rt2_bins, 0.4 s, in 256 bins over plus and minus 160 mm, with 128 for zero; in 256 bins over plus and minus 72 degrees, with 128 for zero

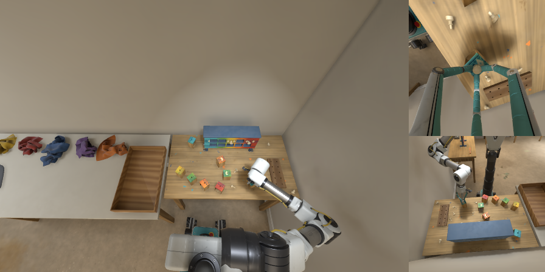R 430 -319 911, 6 -12 -99, 65 -74 13, 16, tips 0 -16 198, 13 10 199, -9 5 197. Base. Camera 44 -5 2040, 54 5 -84, 8 -100 -1

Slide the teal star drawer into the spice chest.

0 131 132 147 127 128 132 254 128 128 128 128 128 128 128 128 128 128 128 128
